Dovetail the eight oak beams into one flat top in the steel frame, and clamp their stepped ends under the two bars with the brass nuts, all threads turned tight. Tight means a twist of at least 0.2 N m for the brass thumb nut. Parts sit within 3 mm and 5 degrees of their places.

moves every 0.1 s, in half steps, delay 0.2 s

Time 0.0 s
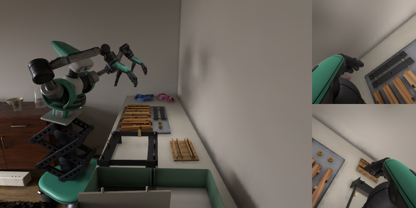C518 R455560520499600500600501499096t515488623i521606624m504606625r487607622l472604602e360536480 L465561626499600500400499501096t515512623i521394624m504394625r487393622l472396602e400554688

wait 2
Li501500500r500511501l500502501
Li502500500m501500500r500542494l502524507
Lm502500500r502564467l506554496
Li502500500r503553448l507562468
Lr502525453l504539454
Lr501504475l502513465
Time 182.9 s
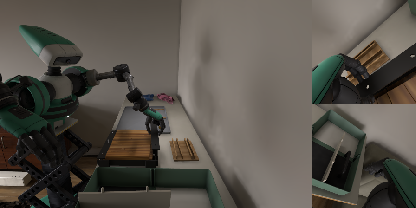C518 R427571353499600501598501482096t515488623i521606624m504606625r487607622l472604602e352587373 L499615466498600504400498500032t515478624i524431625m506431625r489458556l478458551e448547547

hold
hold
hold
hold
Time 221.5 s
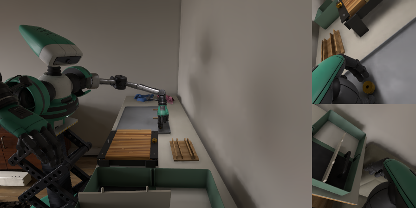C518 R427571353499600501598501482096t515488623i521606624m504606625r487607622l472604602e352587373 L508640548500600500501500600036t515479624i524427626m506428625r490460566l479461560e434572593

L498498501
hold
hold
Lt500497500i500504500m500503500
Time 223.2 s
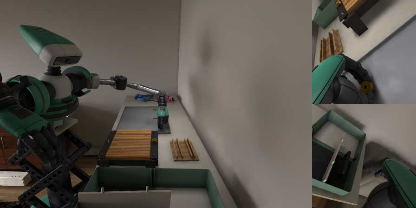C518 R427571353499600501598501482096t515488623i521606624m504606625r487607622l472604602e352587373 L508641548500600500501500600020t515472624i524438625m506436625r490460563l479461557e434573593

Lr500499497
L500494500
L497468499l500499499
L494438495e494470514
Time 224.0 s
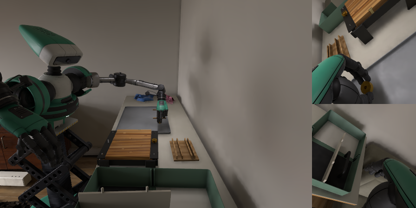C518 R427571353499600501598501482096t515488623i521606624m504606625r487607622l472604602e352586373 L506627545500600500501500600020t515472624i524438625m506436625r490459559l479460554e433567596

L431428415t502492498i499504499
L423456403t502491498i499505499m500504499r500499498
L419480396r500499498l500499498e498484501
L418494394
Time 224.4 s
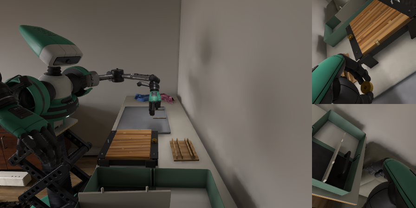C518 R426571353499600501598501482096t515488623i521606624m504606625r487607622l472604602e352587373 L492609529500600501501499600019t515472624i524438625m506436625r490458558l478459553e428561601

L416498392500500500500t501492498
L415502390
L416500392e529486466
L416500392e534480456
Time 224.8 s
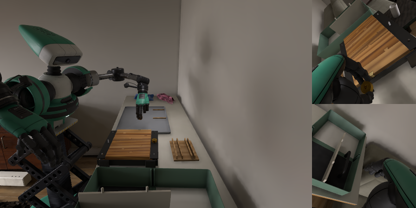C518 R427571353499600501598501482096t515488623i521606624m504606625r487607622l472604602e352587373 L472607503500600501501499600019t516472624i524438626m506437625r490458557l478458551e431558598

L416500392e538482446
L416504392e540482435
L417514396e541484424
L423522401e539486416
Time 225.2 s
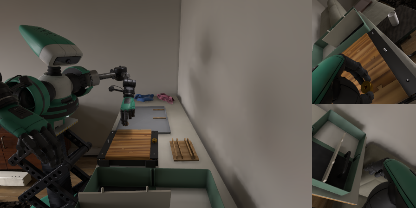C518 R427571353499600501598501482096t515488623i521606624m504606625r487607622l472604602e352587373 L456608483500600501501499600019t516472624i524438626m506437625r490458557l478458551e437555590

L436524417
L453520437
L475514468
L493504490
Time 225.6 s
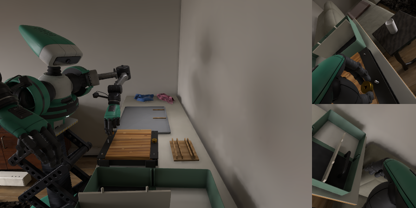C518 R427571353499600501598501482096t515488623i521606624m504606625r487607622l472604602e352587373 L441612464500600501501499600019t516472624i524438626m506437625r490458557l478458551e444552574

hold
hold
hold
L500502500
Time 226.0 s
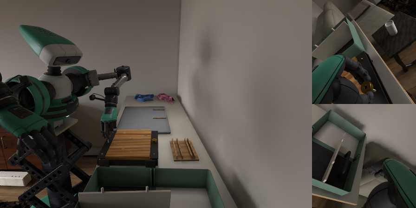C518 R427571353499600501598501482096t515488623i521606624m504606625r487607622l472604602e352587373 L439613462500600501501499600019t516472624i524438626m506437625r490458557l478458551e446552569

L502506499
L502510499
L502512499
L500512500
L500510500
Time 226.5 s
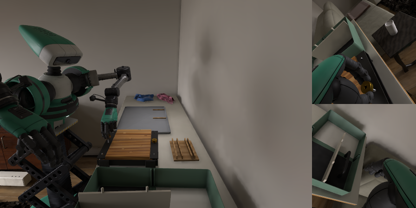C518 R427571353499600501598501482096t515488623i521606624m504606625r487607622l472604602e352587373 L439615462500600501501499600019t516472624i524438626m506437625r490458557l478458551e446553569

L498512501
L501498502
hold
hold
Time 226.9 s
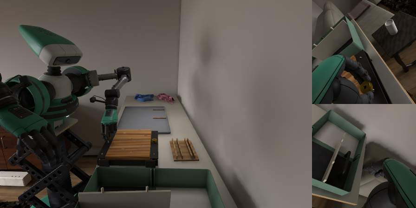C518 R426571353499600501598501482096t515488623i521606624m504606625r487607622l472604602e352587373 L439616461500600500501500600019t516471624i524439626m506437625r490458557l478458551e446554569

hold
Lt499492499r500499499
hold
hold
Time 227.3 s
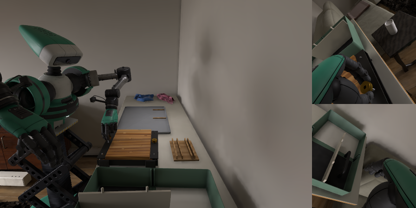C518 R427571353499600501598501482096t515488623i521606624m504606625r487607622l472604602e352587373 L439616462500600501501499600019t516471624i524439626m506437625r490458557l478458551e446554569

L500502500
L498504501
L498504501
hold
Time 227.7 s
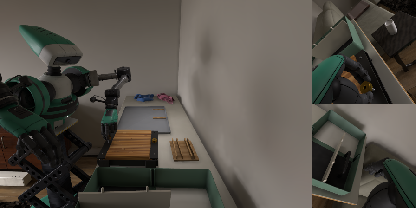C518 R427571353499600501598501482096t515488623i521606624m504606625r487607622l472604602e352587373 L439616462500600500501500600019t515472625i523439626m506437625r490457556l478458551e446554569

L500504500
hold
hold
hold
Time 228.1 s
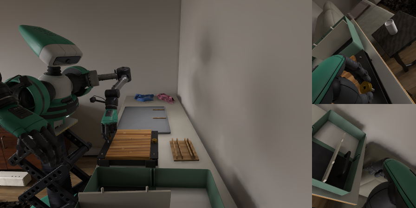C518 R426571353499600501598501482096t515488623i521606624m504606625r487607622l472604602e352587373 L439616462500600500501500600018t514472625i523440625m506437625r490457556l478458551e446554569

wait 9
L498506501
hold
L500504500
L499502503
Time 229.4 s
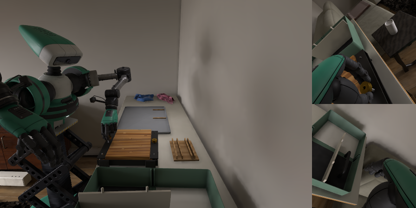C518 R426571353499600501598501482096t515488623i521606624m504606625r487607622l472604602e352587373 L439616462500600500501500600018t514472625i523440625m506437625r490457556l478458551e446554569

hold
L500500500
L503498501
L503500501
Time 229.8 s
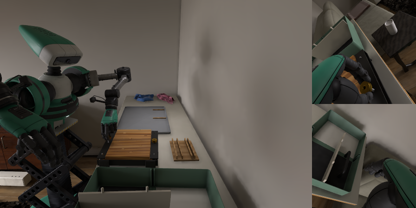C518 R427571353499600501598501482096t515488623i521606624m504606625r487607622l472604602e352587373 L439616462500600500501500600018t514472625i523440625m506437625r490457556l478458551e446554569

L502498499
L499498496
L499500496
L497504499
